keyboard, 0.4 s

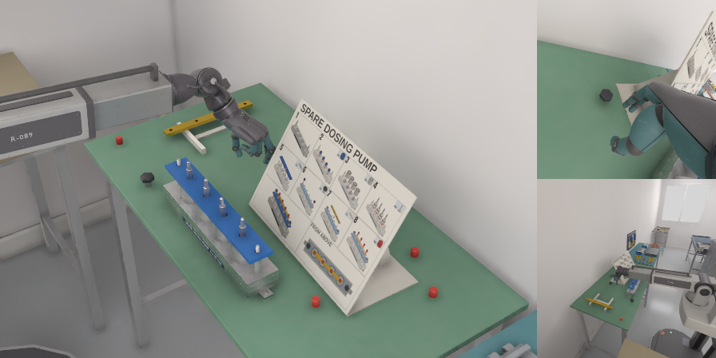R -50 1136 1516, 0 100 1, 95 1 -31, 57, tips 15 12 122, 24 84 123, 6 84 123, -9 31 78, -18 32 70. Base. Camera 1220, -1 63 78, 100 1 0

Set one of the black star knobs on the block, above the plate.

> d34 f6 w17 e16
